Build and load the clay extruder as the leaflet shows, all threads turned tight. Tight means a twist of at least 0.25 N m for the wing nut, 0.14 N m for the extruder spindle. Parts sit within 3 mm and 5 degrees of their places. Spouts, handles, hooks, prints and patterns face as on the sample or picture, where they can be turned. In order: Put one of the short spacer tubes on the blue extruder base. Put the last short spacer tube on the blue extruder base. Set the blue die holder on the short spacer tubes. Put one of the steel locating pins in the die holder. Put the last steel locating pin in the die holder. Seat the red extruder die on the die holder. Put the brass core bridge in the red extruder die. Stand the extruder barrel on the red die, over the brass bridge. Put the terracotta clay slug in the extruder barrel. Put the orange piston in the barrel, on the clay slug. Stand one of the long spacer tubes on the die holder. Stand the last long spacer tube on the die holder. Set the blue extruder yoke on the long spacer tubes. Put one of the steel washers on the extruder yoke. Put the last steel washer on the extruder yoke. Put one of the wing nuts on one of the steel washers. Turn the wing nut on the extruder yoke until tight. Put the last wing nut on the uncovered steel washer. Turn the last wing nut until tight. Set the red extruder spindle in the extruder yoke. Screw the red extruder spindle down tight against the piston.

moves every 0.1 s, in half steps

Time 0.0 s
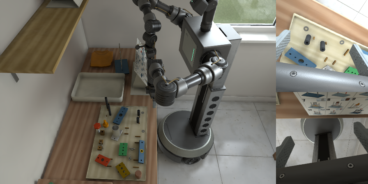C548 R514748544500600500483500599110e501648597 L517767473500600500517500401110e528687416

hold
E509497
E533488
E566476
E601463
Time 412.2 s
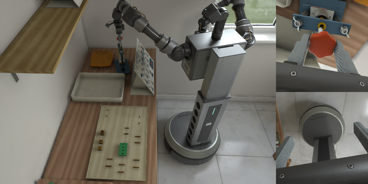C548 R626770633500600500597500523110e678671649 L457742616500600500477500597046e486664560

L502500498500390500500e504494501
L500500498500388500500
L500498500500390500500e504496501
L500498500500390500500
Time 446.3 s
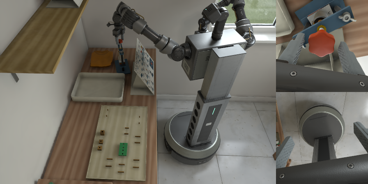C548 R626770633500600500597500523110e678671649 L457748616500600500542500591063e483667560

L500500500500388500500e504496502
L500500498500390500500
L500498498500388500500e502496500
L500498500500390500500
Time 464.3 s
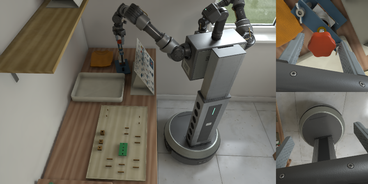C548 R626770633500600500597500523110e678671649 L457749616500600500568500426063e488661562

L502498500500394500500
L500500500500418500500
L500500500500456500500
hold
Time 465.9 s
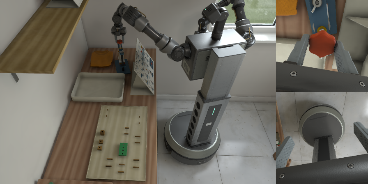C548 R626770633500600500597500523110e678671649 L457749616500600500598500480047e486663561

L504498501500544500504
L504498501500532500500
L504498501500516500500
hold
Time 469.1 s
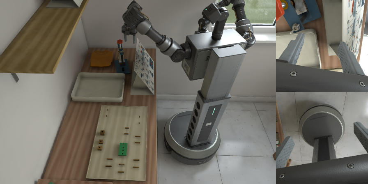C548 R626770633500600500597500523110e678670649 L479738599499600500592501461062e490655538

hold
hold
hold
hold
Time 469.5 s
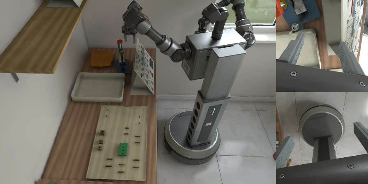C548 R626770633500600500597500523110e678670649 L479738599500600500592500461062e490655538

hold
hold
hold
hold
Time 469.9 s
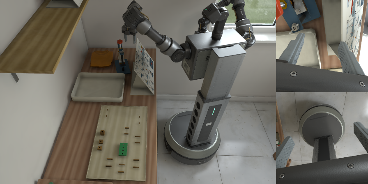C548 R626770633500600500597500523110e678670649 L479738599500600500592500461062e490655538

hold
hold
hold
hold
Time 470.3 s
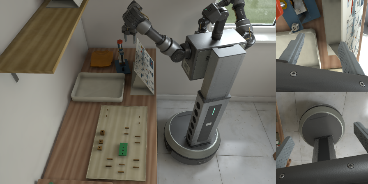C548 R626770633500600500597500523110e678670649 L479738599500600500592500461062e490655538

done
